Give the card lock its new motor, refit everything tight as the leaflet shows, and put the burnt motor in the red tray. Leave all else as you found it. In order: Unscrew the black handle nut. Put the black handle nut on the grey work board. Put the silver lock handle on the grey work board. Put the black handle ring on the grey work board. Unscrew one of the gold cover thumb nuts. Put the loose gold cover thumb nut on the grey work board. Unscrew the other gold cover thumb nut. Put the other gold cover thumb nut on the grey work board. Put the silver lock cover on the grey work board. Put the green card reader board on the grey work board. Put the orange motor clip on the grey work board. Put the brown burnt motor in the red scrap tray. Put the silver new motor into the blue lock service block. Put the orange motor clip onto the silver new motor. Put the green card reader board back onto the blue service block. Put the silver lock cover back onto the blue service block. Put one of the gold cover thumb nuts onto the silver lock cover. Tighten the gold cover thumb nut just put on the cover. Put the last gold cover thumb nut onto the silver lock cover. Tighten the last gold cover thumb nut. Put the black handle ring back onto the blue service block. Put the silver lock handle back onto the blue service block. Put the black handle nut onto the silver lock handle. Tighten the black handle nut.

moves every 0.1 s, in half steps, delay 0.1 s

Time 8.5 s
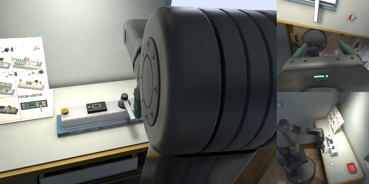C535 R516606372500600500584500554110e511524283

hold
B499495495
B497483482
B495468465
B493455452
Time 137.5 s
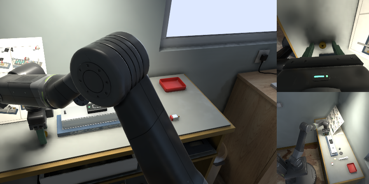C535 R425647380500600500470500595062e489547327

hold
hold
R502486498
R502466498
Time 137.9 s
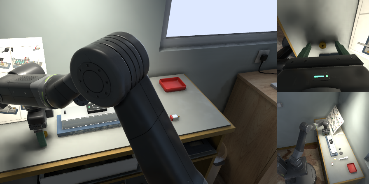C535 R425647380500600500470500595084e489547327

R514444505
R535428516
R562428526
R583442536
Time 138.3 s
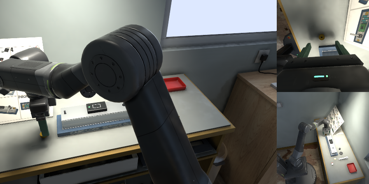C535 R430634383500600500470500595084e494543326

R598458544
R604472547
R606482547
R606490547
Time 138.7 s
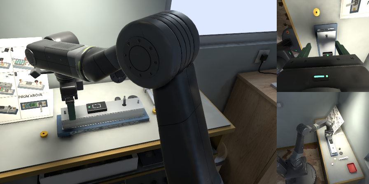C535 R454626394500600500470500595084e510536327

R598494544
R583500536
R560502526
R537504516
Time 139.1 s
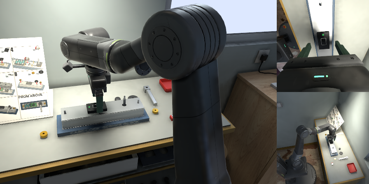C535 R471626402500600500470500595084e516534328

R519504506
R508502501
hold
hold
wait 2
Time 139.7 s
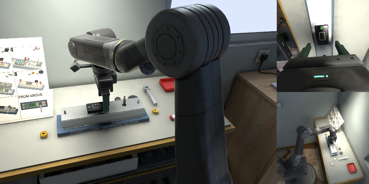C535 R474627404500600500470500595084e518534329

R500498498
hold
R500500498
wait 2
R502514498
